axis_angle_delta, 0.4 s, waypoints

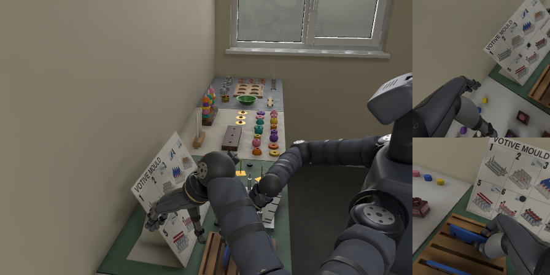R 453 141 49, -9 35 -93, 96 29 2, 0, tips 16 38 124, 16 55 125, 6 44 69, -10 41 60, -21 40 56. L 448 399 277, 0 0 -100, -100 0 0, 96, tips 15 12 123, 21 -106 124, 4 -106 125, -13 -107 122, -28 -104 102. Base. Camera 42 937 813, 48 -78 -41, -85 -52 -1

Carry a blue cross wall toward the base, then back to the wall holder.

right position: -0.1 0.0 -0.5; rotation: 0.23 0.96 -0.18 0.7; thumb: 0.0 0.4 -0.1; index: 0.1 -0.2 0.0; middle: 0.0 0.0 0.1; ring: 0.0 -0.1 0.2; little: 0.0 0.0 0.1
left position: 0.1 0.0 -0.1; rotation: -0.31 0.95 0.01 0.1
base: 0.0 0.0 0.0
